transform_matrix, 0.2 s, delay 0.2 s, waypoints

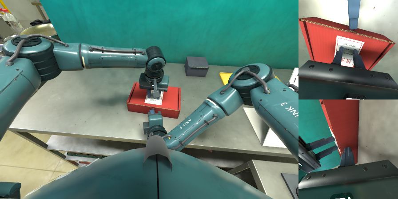R 422 5 44, 92 15 -36, -35 -6 -93, 0. L 493 0 77, 15 -2 -99, 13 99 0, 30. Base. Head 3 49. Camera 107 4 498, 65 3 -76, 5 -100 0
right matrix: 0.159 -0.355 0.921 0.422 -0.987 -0.060 0.148 0.005 0.003 -0.933 -0.360 0.044; gripper: 0.000
left matrix: -0.980 0.130 0.152 0.493 0.128 0.992 -0.019 0.000 -0.153 0.001 -0.988 0.077; gripper: 0.030
base: 0.000 0.000 0.000
head: 0.047 0.858

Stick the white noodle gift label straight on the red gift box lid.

right matrix: 0.156 -0.350 0.924 0.425 -0.988 -0.058 0.144 0.005 0.003 -0.935 -0.354 0.045
left matrix: -0.981 0.134 0.142 0.477 0.133 0.991 -0.022 0.002 -0.144 -0.003 -0.990 0.073
base: 0.000 0.000 0.001
